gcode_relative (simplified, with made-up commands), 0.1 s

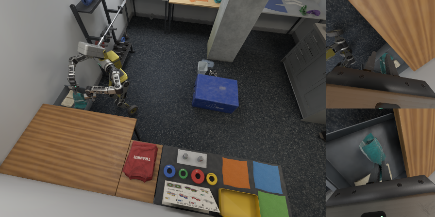R 520 -51 890, 38 29 -88, 77 43 47, 8. L 435 271 1011, 26 -16 -95, 91 -30 30, 26. Base. Camera 436 1407 2361, -34 -34 -87, -73 68 2

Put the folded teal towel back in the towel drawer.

T1 G91 G1 X-3.2 Y-2.3 Z-3.0 A-0.3 B0.2 C0.2 S4.2
